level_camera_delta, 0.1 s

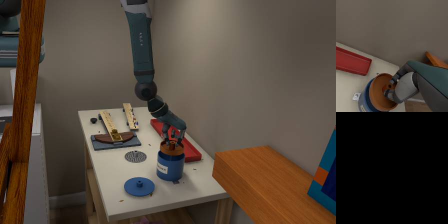R 57 483 951, -2 99 11, 100 3 -5, 6, tips 15 31 124, 15 61 125, 7 44 63. Camera 618, 3 36 93, 100 -8 0

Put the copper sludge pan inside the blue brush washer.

R500517500500500500494t501516495i503485495m500500500
